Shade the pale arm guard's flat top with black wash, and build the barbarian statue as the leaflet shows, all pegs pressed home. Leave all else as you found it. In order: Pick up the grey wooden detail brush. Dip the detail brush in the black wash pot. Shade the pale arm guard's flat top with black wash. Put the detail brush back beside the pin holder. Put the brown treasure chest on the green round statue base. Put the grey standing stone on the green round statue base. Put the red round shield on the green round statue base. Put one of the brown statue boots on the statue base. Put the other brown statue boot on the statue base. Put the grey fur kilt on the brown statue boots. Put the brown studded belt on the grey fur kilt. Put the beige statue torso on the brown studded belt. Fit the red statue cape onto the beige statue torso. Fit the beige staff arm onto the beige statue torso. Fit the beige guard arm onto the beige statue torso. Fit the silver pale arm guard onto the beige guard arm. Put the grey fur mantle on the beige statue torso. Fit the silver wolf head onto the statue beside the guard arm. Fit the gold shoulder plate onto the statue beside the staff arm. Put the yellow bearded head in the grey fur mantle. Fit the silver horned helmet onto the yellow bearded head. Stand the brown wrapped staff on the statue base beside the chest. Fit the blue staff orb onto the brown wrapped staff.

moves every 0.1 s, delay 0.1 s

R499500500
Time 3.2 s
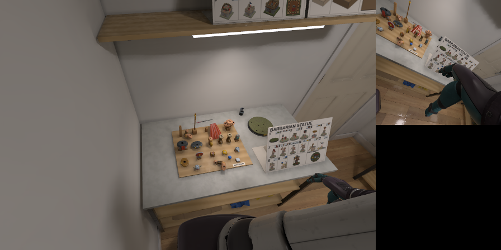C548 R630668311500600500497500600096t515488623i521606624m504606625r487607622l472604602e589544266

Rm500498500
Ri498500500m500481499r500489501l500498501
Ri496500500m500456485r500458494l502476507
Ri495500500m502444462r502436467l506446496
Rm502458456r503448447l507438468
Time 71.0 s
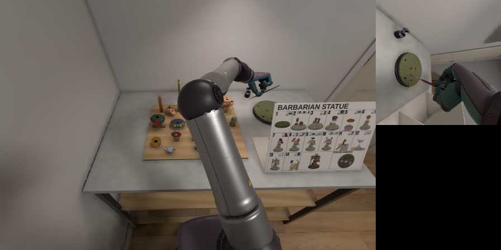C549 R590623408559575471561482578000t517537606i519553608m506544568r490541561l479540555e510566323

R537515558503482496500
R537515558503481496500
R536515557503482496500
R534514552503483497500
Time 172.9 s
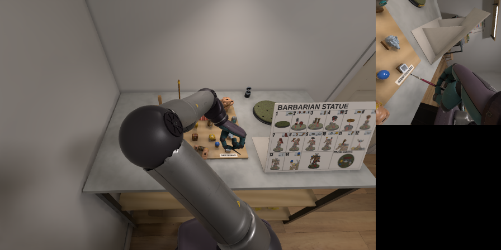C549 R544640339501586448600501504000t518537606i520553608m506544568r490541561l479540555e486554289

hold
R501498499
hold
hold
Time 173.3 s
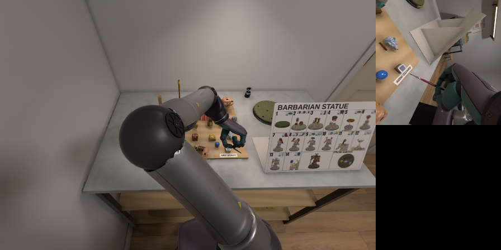C549 R544639339501585448600501504000t518537606i520553608m506544568r490541561l479540555e486554288

hold
R502503499
R503506499
R504510499
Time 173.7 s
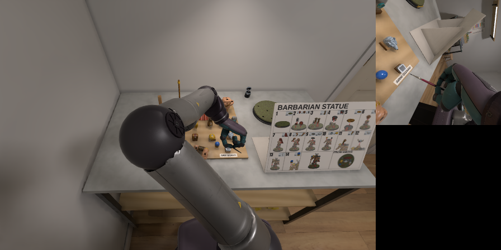C549 R544640339501585448600501504000t518537606i520553608m506544568r490541561l479540555e486554289

R504511499
R504512500
R505512500
R505511499
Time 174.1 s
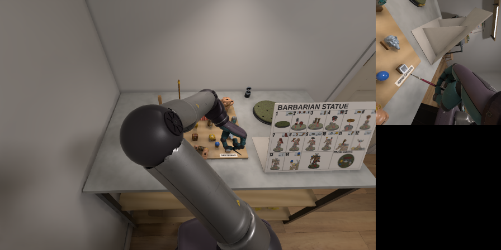C549 R545644339501585448600501504000t518537606i520553608m506544568r490541561l479540555e485556291

R505511499
R504512499
R504512499
R504511499
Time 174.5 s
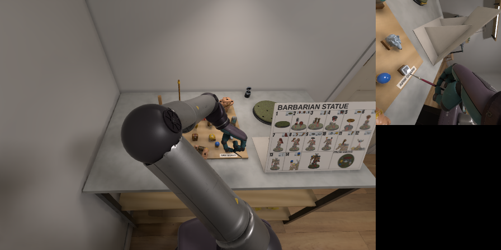C549 R546648339501585448600501504000t518537606i520553608m506544568r490541561l479540555e485558293

R503510499
R502508499
R501506499
hold
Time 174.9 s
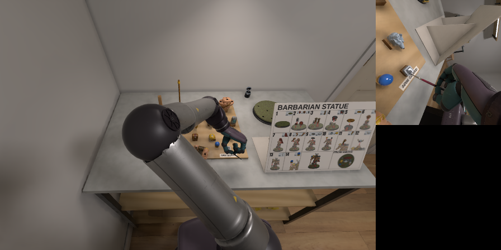C549 R547651339501585448600501504000t518537606i520553608m506544568r490541561l479540555e484559295

hold
hold
R502500500
R502501501
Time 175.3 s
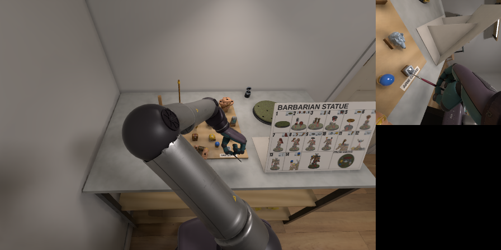C549 R547652339501585448600501504000t518537606i520553608m506544568r490541561l479540555e484559295

R501501501
R500500499
R500500497
R500499496
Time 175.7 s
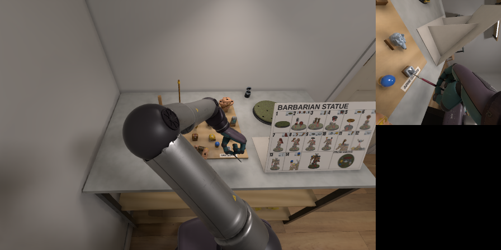C549 R547652339501585448600501504000t518537606i520553608m506544568r490541561l479540555e484559295

R501499496
R501499496
hold
R500500500
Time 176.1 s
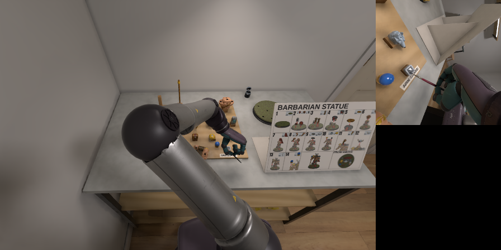C549 R547652338501585448600501504000t518537606i520553608m506544568r490541561l479540555e484559294

R500500502
hold
hold
R501499498
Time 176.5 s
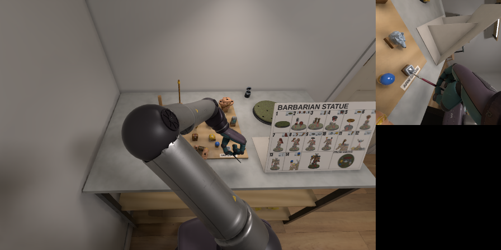C549 R547652339501585448600501504000t518537606i520553608m506544568r490541561l479540555e484559295

R501499497
R501500496
R501500498
R501500500
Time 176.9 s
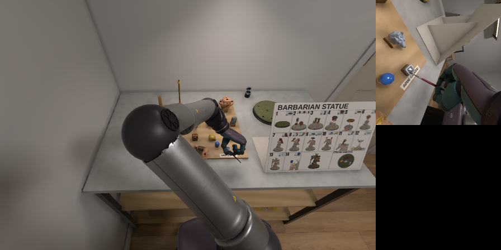C549 R547652338501585448600501504000t518537606i520553608m506544568r490541561l479540555e484559294

R501499502
hold
R501500500
R501500497
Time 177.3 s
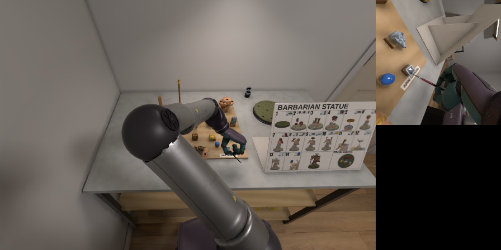C549 R547652339501585448600501504000t518537606i520553608m506544568r490541561l479540555e484559295

R501499497
R501498497
R501496499
R501494499
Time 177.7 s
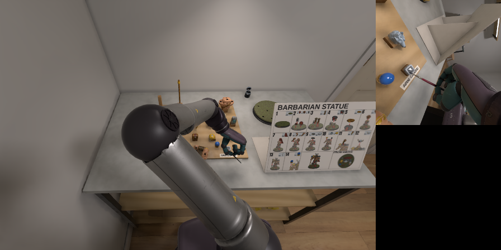C549 R547652338501585448600501504000t518537606i520553608m506544568r490541561l479540555e484559294

R500491499
R499488499
R498482499
R497477499
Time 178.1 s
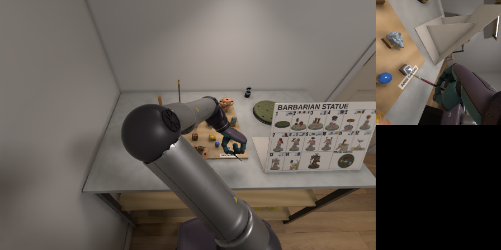C549 R546648338501585448600501504000t518537606i520553608m506544568r490541561l479540555e485557292

R497477499
R498481499
R499487499
R500492499
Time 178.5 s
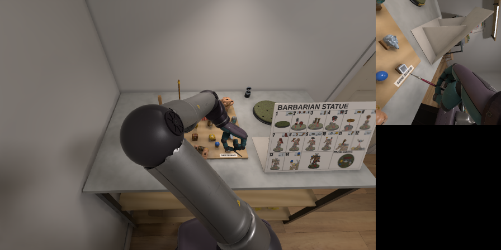C549 R545642338501586448600501504000t518537606i520553608m506544568r490541561l479540555e486554289

R500496499
hold
hold
hold
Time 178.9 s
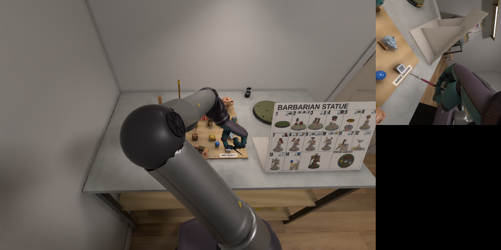C549 R545640338501585448600501504000t518537606i520553608m506544568r490541561l479540555e486554288

R501494500501498500500
R500487501502496500500
R497475508504491501500
R494469518506487501500
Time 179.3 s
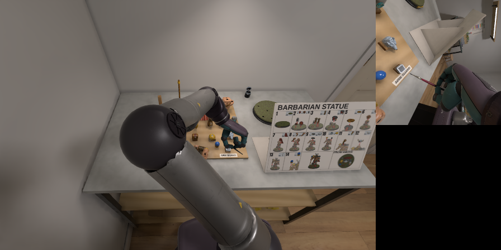C549 R545638338503586449600501507000t518537606i520553608m506544568r490541561l479540555e488551285

R490475533509482502500
R486488546510480502500
R483501555510478503500
R482509559510478503500
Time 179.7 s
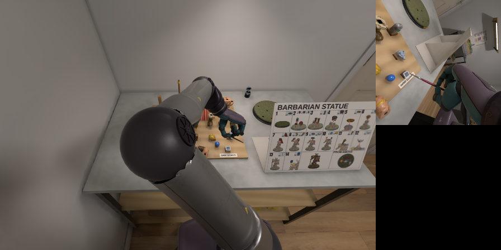C548 R544627356510591459596501527000t518537606i520553608m506544568r490541561l479540555e492545289

R482512560510478504500
R483513560511478505500
R483513560511478506500
R483514560510477507500
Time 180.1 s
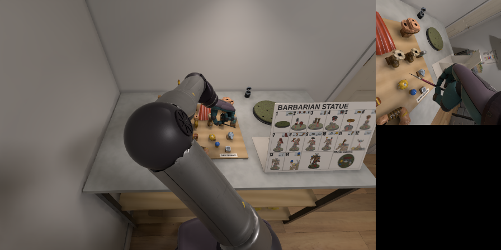C549 R535635371515595472586501550000t518537606i520553608m506544568r490541561l479540555e489552289

R483514560510477507500
R483514560509477508500
R484514560509478508500
R484513560508478509500
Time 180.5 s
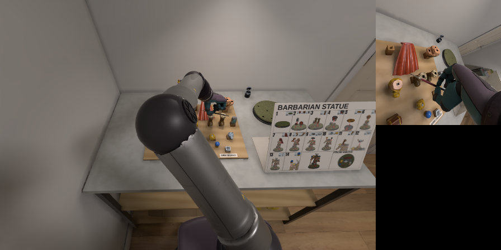C549 R529640392513598486570501571000t518537606i520553608m506544568r490541561l479540555e493554298

R485514560508478509500
R485513561507477510500
R485513561507477510500
R485513561506477511500
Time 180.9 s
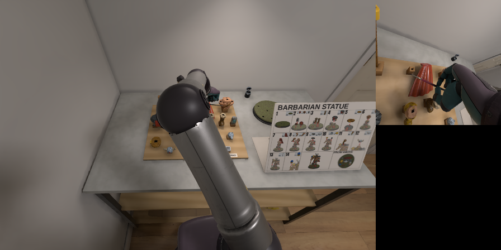C549 R523645413505600495549501587000t518537606i520553608m506544568r490541561l479540555e502558311

R485514561505478511500
R486514561504478512500
R486513560504479512500
R487513557503479511500
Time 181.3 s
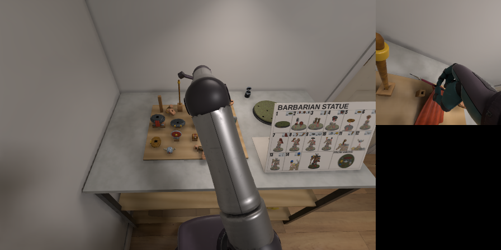C549 R517650434494600500525502597000t518537606i520553608m506544568r490541561l479540555e517566326

R490517549503481511500
R493524539502483510500
R497532525502484509500
R500537513501486509500
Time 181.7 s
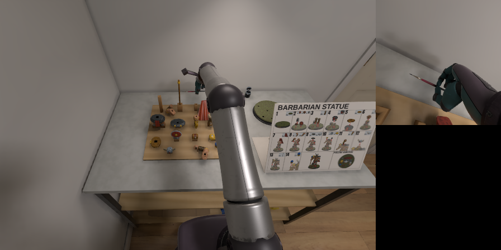C549 R513656450483599499503501600000t518537606i520553608m506544568r490541561l479540555e529583338

R502534504501489507500
R502528500500493505500
R501518499
R500512499
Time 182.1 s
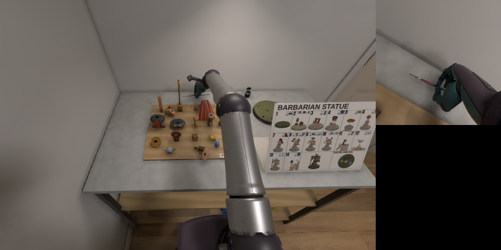C549 R512667452477597497491501600000t518537606i520553608m506544568r490541561l479540555e535591342

hold
hold
hold
hold
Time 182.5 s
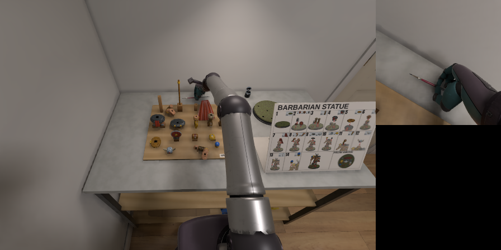C549 R512669452476597497490501600000t518537606i520553608m506544568r490541561l479540555e536592342

R501500498
R501502498
R501503498501500500500
R501504499
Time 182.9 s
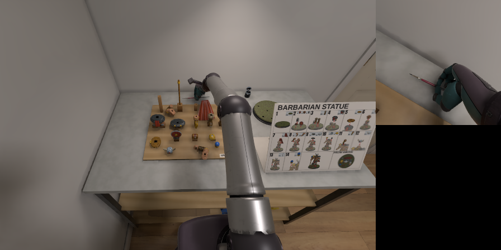C549 R512670452476597497490500600000t518537606i520553608m506544568r490541561l479540555e536592342

R501505499
R501505499
R501504499
R501503498
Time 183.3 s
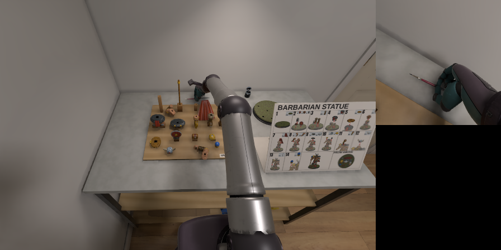C549 R513672452476597498490500600000t518537606i520553608m506544568r490541561l479540555e536593342

R501502498
R501502499
R501502499
hold
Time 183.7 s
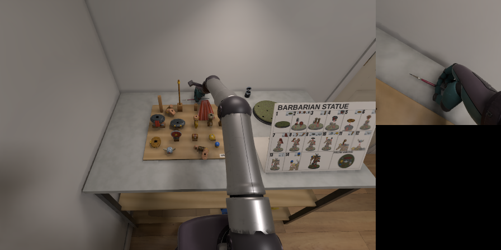C549 R513672452476597498490500600000t518537606i520552608m506544568r490541561l479540555e536593343

R500502499
R500503499
R501499499
hold
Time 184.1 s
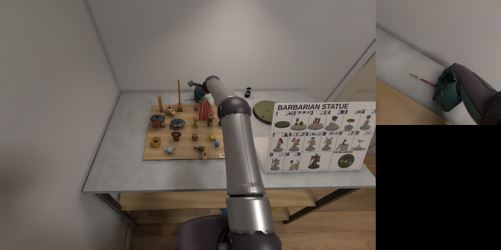C549 R513673452476597498491500600000t518537606i520552607m506544568r490541561l479540555e536594343

hold
hold
hold
hold
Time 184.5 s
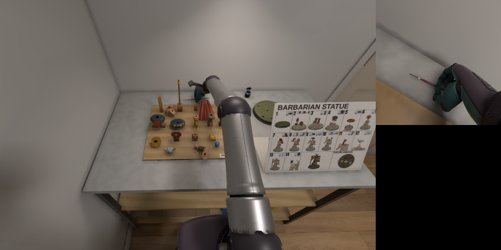C549 R513673452476597498490500600000t518537606i520552608m506544568r490541561l479540555e536594343

Rt500502500i500498499
Rt500501500i500499500
Rt500499500i500501500
Rt500497500i500503500
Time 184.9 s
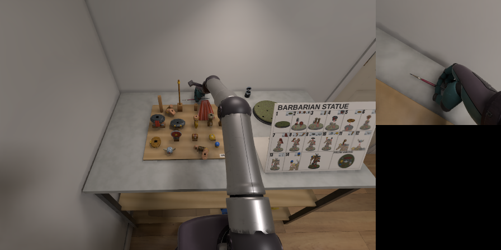C549 R513672452476597498490500600000t518537606i519552608m506544568r490541561l479540555e536593343

Rt500494501i500505500
Rt500493501i499509500m500500502r500500502l500500502
Rt500494501m500499504
Rt499495500m500499505r500499503
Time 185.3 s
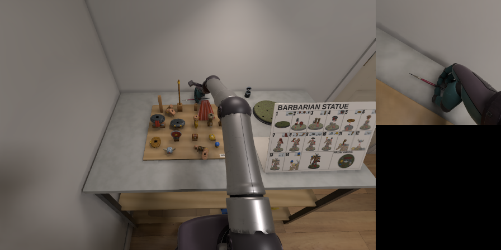C549 R513672452476597498490500600007t518531606i519561608m506544570r490541563l478540557e536593343

Ri499501500m500500504r500500502l500500502
Rt499497500r500500502
Rr500500502
R500494499t500500501m500500501l501499501
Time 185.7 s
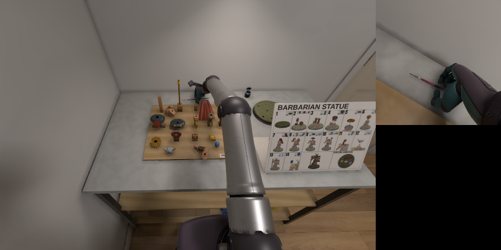C549 R513673452476597498490500600010t517528606i518562608m506544573r490540565l478540558e536594343

R500488499t500501500i500499499
R498475498501495500500t500502499i500498499m500500498r500500498l501500499
R496465496501490499500t500502499m500500497r500500497l500500498
R494455492501484498500t500501500i500500501m500500501r500500501l500500501
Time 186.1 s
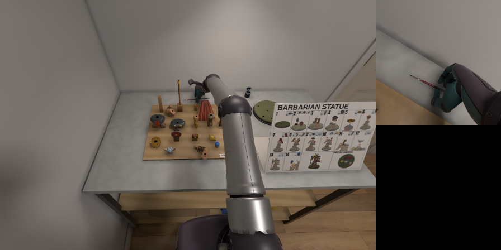C549 R512668452476597497488500599008t517529606i518561607m506544573r490540565l479539558e537591342

R493451486501480497500t500502500i500499500m500500501r500501500l500500501
R492451477501477496500t500500501i500501500m500500502r500500502l500500502
R493455468501476496500t500502500i500501500
R495464458501475497500
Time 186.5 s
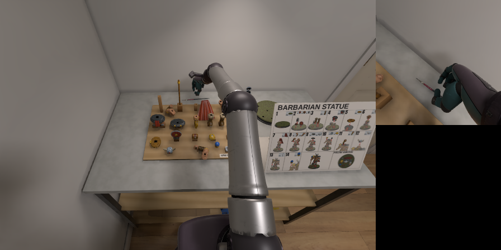C549 R509651446482598493462499593007t517531606i518561607m506543574r490540566l479539560e540582338

R496473451501475497500t500501500
R497482447502475497500
R498488444502475497500
R500492443502475497500
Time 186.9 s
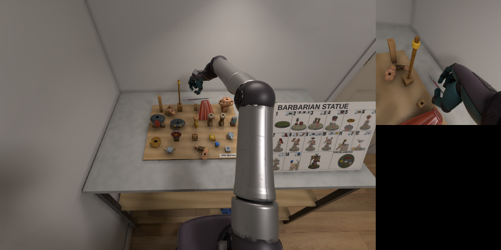C549 R508644431488599492441499580006t517532606i518562608m506543574r490540566l479539560e546568330

R500493442502475498500
R500494442502475498500
R500494442502475498500
R500494442503475498500
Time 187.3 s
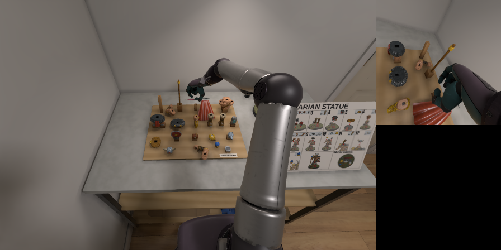C549 R508642413493599492420499560006t517532606i518562608m506543574r490540566l479539560e553559321

R500494442503475498500
R500494442503475499500
R500494443503475499500
R501495444503476499500
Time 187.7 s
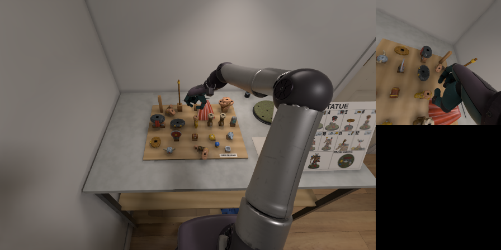C549 R508640394497600495406499535006t517532606i518562608m506543574r490540566l479539560e558552311

R501495446503477499500
R501499454502480500500
R500504464502483500500
R500510477501487500500
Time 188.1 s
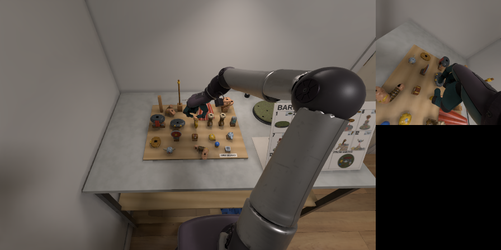C549 R508639377499600498400500510006t517532606i518562608m506543574r490540566l479539560e560547304

R500514487501490500500
R501514495500494500500e500505508
R501511498
hold
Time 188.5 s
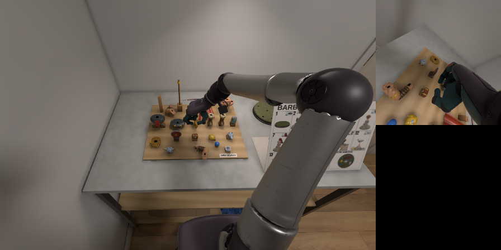C549 R508643373500600499400500498006t517532606i518562608m506543574r490540566l479539560e561548305

hold
hold
hold
Rt500498503i499502503
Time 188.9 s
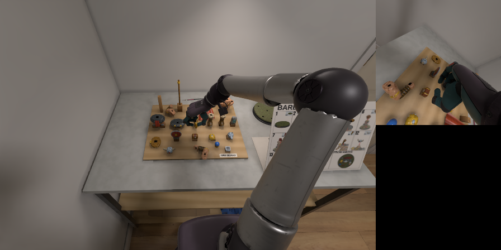C549 R508644373500600499400500498006t517532606i518562608m506543574r490540566l479539560e560549305

Rt501491511i497514514
Rt502476518i496531518
Rt498463514i498536512
Rt497468506i500528501
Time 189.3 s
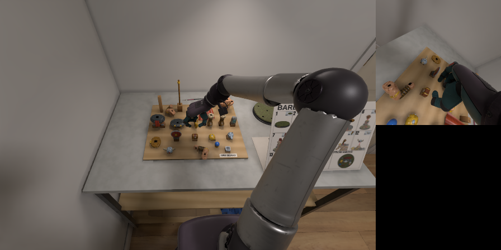C549 R508644373500600499400500498044t519509624i514592626m506543574r490540566l479539560e560549305

Rt498481500
Rt499492499
Rt499496499
hold
